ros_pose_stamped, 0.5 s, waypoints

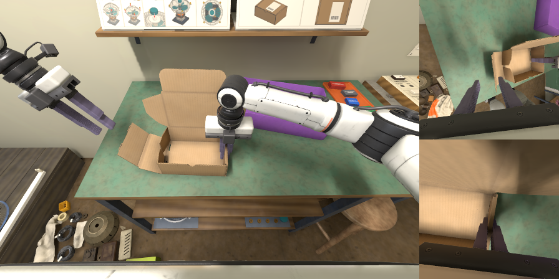R 460 -55 30, 0 0 -100, -4 -100 0, 8. L 474 313 158, -2 -44 -90, -3 -90 44, 50. Base. Head 0 52. Camera 145 0 515, 62 0 -78, 0 -100 0
right_pose: {position: {x: 0.4604, y: -0.0546, z: 0.0298}, orientation: {x: 1.000, y: -0.022, z: -0.001, w: 0.001}}
right_gripper: {position: 0.0083}
left_pose: {position: {x: 0.4742, y: 0.3129, z: 0.1584}, orientation: {x: 0.974, y: -0.015, z: -0.005, w: 0.224}}
left_gripper: {position: 0.0502}
base: {forward: 0.0000, left: 0.0000, turn_left: 0.000}
head: {pan: -0.001, tilt: 0.902}

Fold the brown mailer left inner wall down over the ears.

right_pose: {position: {x: 0.4605, y: -0.0541, z: 0.0302}, orientation: {x: 1.000, y: -0.022, z: 0.000, w: 0.000}}
right_gripper: {position: 0.0054}
left_pose: {position: {x: 0.4740, y: 0.3158, z: 0.0774}, orientation: {x: 0.959, y: -0.008, z: -0.004, w: 0.282}}
base: {forward: 0.0000, left: 0.0001, turn_left: 0.000}
